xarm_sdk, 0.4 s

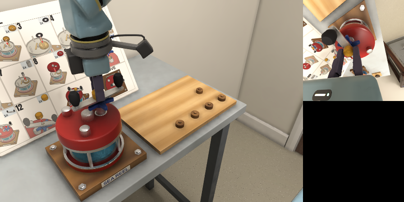R 516 329 167, 0 0 -100, -96 29 0, 22. Camera 137 515 449, 62 -52 -59, -65 -76 -1
arm.set_servo_cartesian([515.5, 328.7, 166.6, 180.0, 0.0, -107.1])
arm.set_gripper_position(264)

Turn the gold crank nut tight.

arm.set_servo_cartesian([520.7, 335.5, 166.6, 180.0, 0.1, -158.8])
arm.set_gripper_position(0)
